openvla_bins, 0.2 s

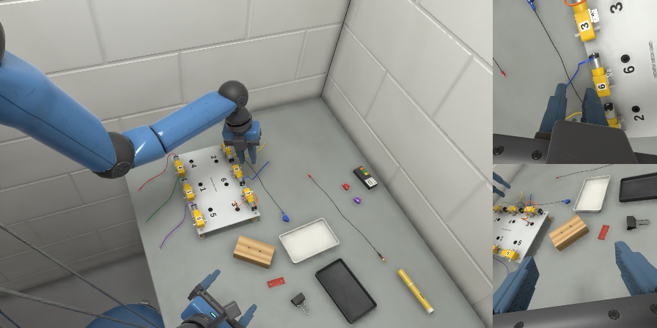R -31 276 823, 39 -21 89, 74 65 -17, 94. L 4 -17 1105, 16 66 73, -98 0 22, 22. Base. Camera 983, 8 -61 -79

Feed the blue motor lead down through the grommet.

128 128 128 128 128 128 255 138 125 143 147 140 147 61 128 128 128
